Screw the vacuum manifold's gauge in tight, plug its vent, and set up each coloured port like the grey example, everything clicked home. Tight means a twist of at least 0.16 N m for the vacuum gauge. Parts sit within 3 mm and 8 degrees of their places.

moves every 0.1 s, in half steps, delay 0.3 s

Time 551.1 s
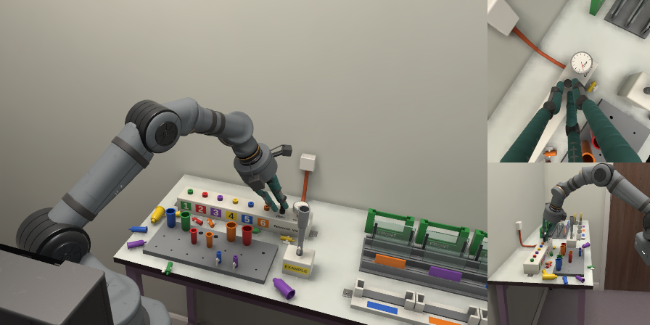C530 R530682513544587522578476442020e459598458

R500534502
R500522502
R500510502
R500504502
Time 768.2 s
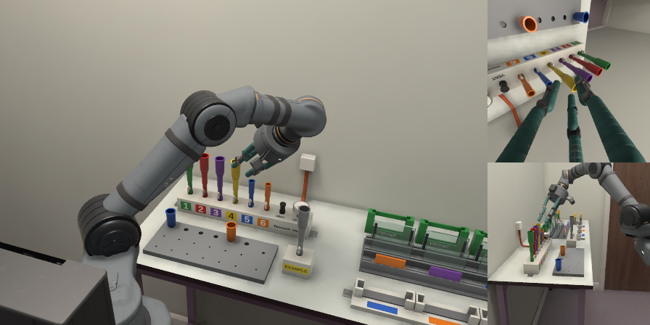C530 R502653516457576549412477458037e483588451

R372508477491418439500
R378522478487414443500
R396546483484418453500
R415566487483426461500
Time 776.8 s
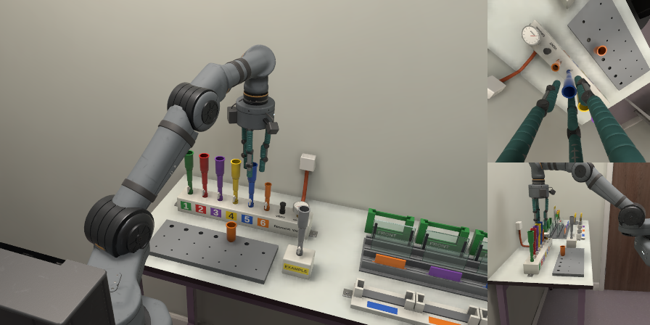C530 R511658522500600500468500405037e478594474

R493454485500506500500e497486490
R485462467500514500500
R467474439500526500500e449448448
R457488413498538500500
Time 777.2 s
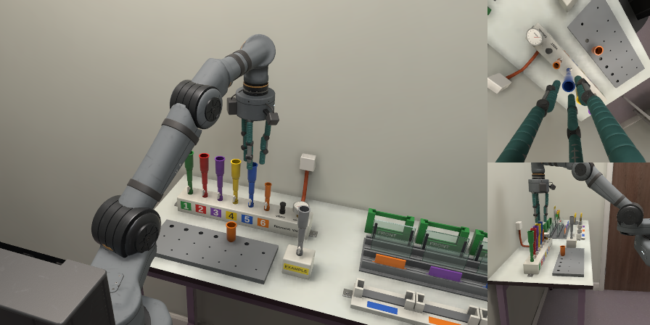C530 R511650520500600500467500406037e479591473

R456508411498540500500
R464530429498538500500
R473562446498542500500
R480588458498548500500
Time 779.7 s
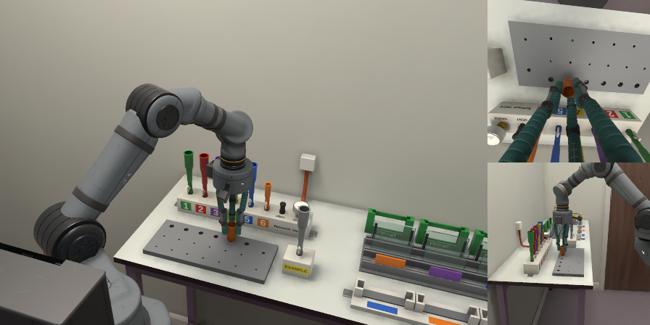C530 R498689495500600500413500451025e461589457

R502468500500498500500
R502444500500492500500
R502414502500484500500
R504394506500476500500
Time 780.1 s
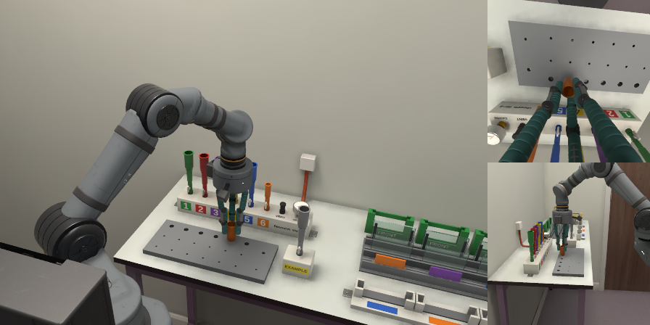C530 R498688495500600500413500451025e460588457

R513386515500470500500
R526388526500466502500
R539412537498468502500
R552440548498470502500
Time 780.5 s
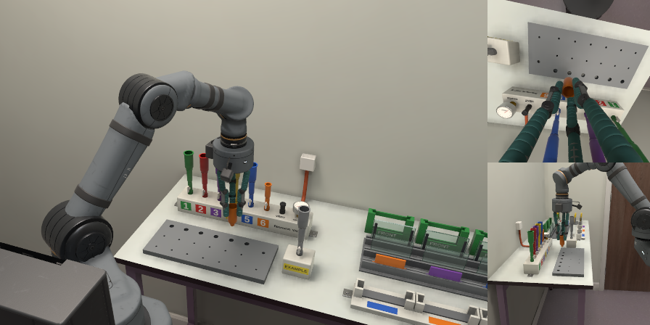C530 R499668496501600500421501439025e458580454

R568470565500470500500
R581488575502470500500
R576502570502476502500
R561508557502484502500
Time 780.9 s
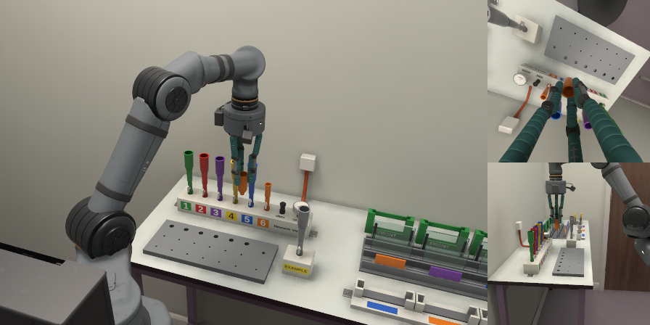C530 R508651504500600499437499423025e472583462

R535510533504492500500
R513510513
R500506504
hold
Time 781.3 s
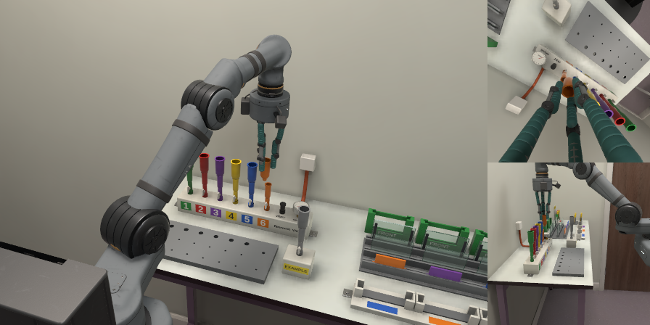C530 R522651517499600499449499414025e489594472

hold
hold
R502508498
R502514496502500498500e484500497
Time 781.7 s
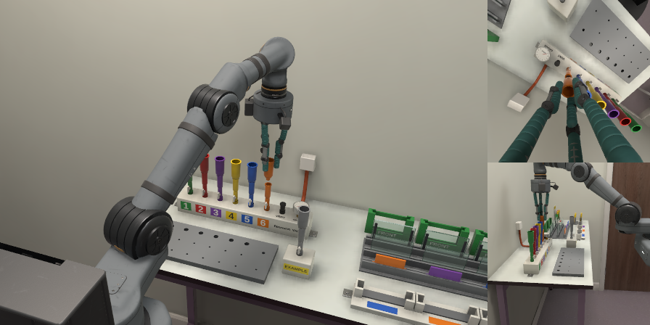C530 R522653518500600500450500414025e489594472

R502516498
R500516500
R502516500
R502516500
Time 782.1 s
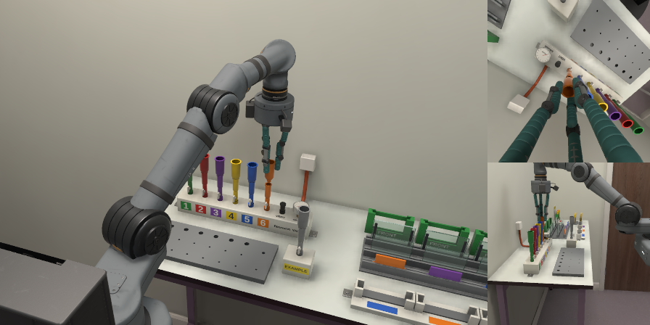C530 R523655518500600501450501414025e487594472

R502516500
R502518500
R502520500
R502526500
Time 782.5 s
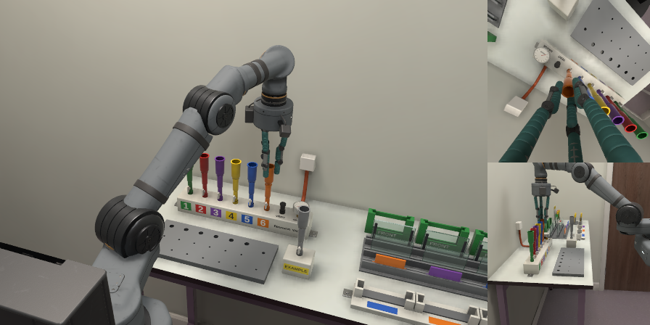C530 R523658518500600501450501414025e486595472

R502532500
R504538502
R504538502
R504536502
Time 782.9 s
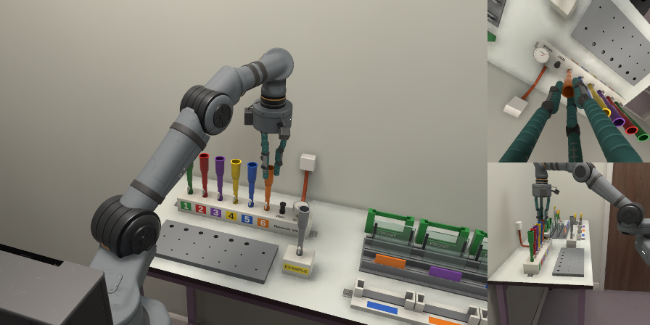C530 R522658518501600502450503414025e485594471

R504524502
R504512502
R504508502
R504504502
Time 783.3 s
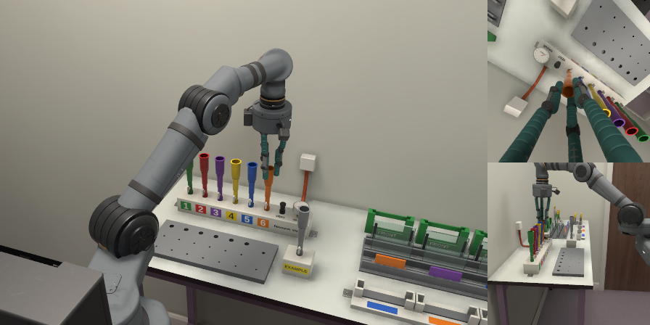C530 R522658517502600503450503414025e485594471

R502504500
hold
hold
R502500500
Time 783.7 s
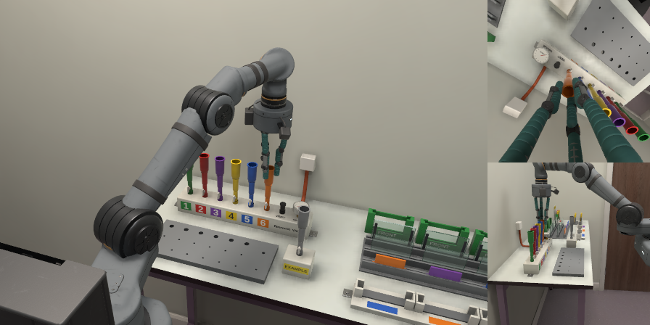C530 R523658518500600501450501414025e486594472

R502498500
hold
hold
R502500500
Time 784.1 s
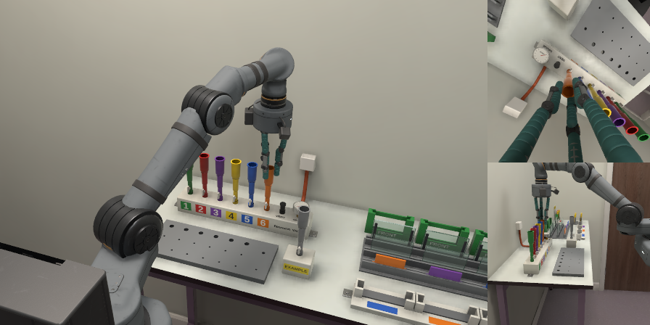C530 R523658518501600501450501414025e486594472

R502502500500500498513
hold
hold
hold
hold
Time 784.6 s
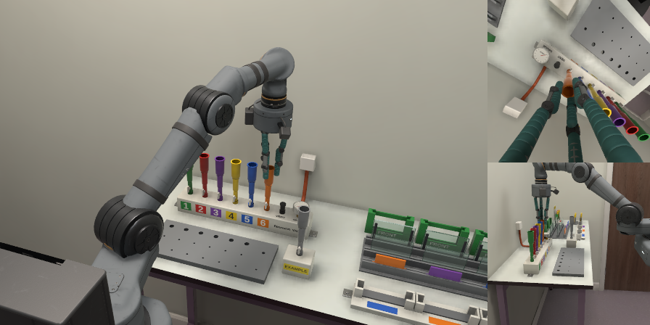C530 R523658518501600501450501414027e486594472

hold
hold
hold
R500494500
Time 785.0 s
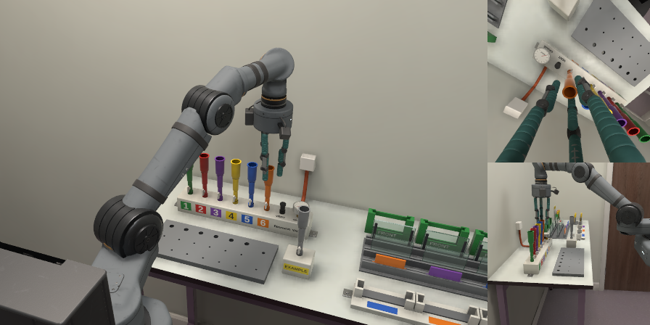C530 R523658518501600501450501414038e486594472

R500484500
R500466500
R500450498
R497434488
R492428477500500502540
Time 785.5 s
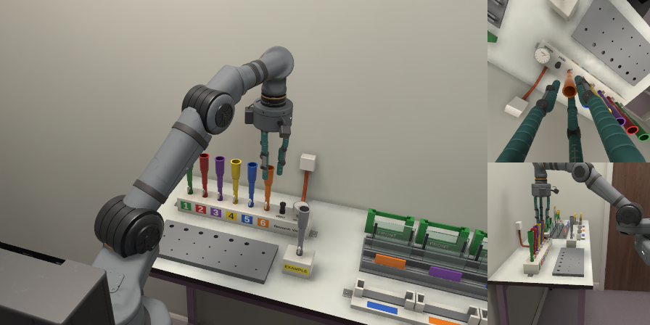C530 R523656518501600501450501414038e487593472

R484432455500500502540
R478442434498500502540
R469460414498500502540
R466476407498500502540e434444431
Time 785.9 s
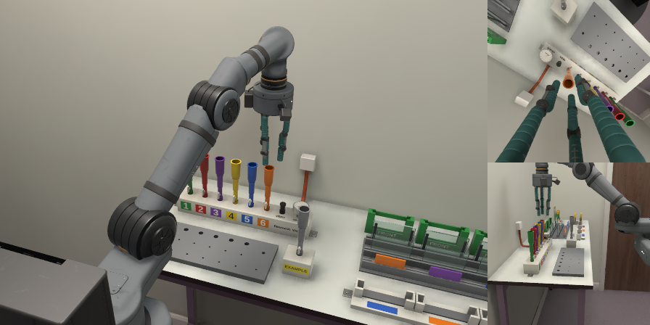C530 R522642514501600501450502414040e488588467

R471488422498500502540
R480496450496500500533
R492504475
hold
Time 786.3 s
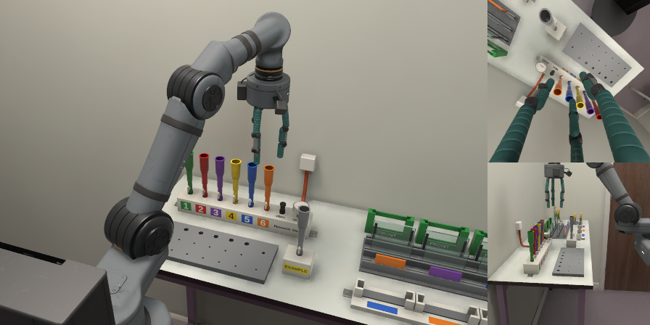C530 R516634497500600502450502414072e476576453

hold
hold
hold
hold
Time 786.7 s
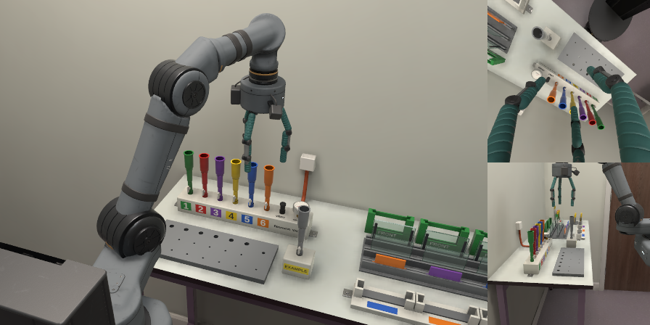C530 R514634492500600500450500414100e474575451

hold
hold
hold
hold
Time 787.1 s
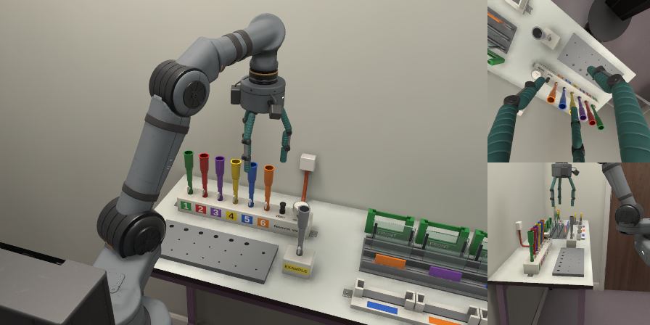C530 R514634492500600500450500414101e474575451

hold
hold
hold
hold
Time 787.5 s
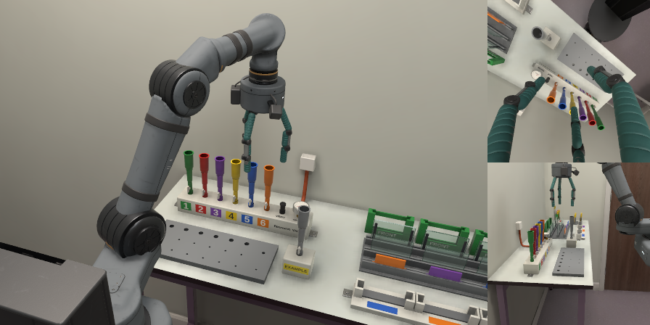C530 R514634492500600500450500414101e474575451

done
